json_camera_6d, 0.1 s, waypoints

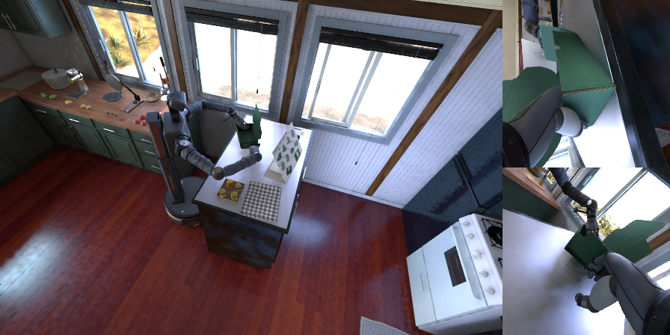R 8 -112 1865, 0 31 95, -21 -93 30, 40, tips 15 20 124, 21 75 125, 4 75 125, -13 75 122, -27 77 110. L -50 -372 2120, 65 35 67, -26 -73 63, 3, tips 3 -38 122, 19 -56 124, 4 -57 124, -13 -58 122, -27 -58 109. Base. Camera 1327, 4 -68 -73
{"right": {"position": [0.008, -0.112, 1.865], "rotation": [-0.977, 0.205, -0.064, -0.215, -0.930, 0.299], "gripper": 0.040, "thumb": [0.015, 0.020, 0.124], "index": [0.021, 0.075, 0.125], "middle": [0.004, 0.075, 0.125], "ring": [-0.013, 0.075, 0.122], "little": [-0.027, 0.077, 0.110]}, "left": {"position": [-0.050, -0.372, 2.120], "rotation": [-0.713, 0.587, 0.383, -0.258, -0.728, 0.635], "gripper": 0.003, "thumb": [0.003, -0.038, 0.122], "index": [0.019, -0.056, 0.124], "middle": [0.004, -0.057, 0.124], "ring": [-0.013, -0.058, 0.122], "little": [-0.027, -0.058, 0.109]}, "base": [0.000, 0.000, 0.000]}

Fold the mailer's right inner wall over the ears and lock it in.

{"right": {"position": [0.008, -0.131, 1.886], "rotation": [-0.974, 0.219, -0.051, -0.225, -0.954, 0.197], "gripper": 0.047, "thumb": [0.015, 0.016, 0.124], "index": [0.021, 0.078, 0.125], "middle": [0.004, 0.079, 0.125], "ring": [-0.013, 0.078, 0.122], "little": [-0.027, 0.081, 0.110]}, "left": {"position": [-0.051, -0.366, 2.130], "rotation": [-0.717, 0.582, 0.383, -0.248, -0.727, 0.640], "gripper": 0.000, "thumb": [0.019, -0.076, 0.102], "index": [0.020, -0.041, 0.117], "middle": [0.004, -0.048, 0.119], "ring": [-0.012, -0.052, 0.119], "little": [-0.026, -0.056, 0.109]}, "base": [0.000, 0.000, -0.001]}
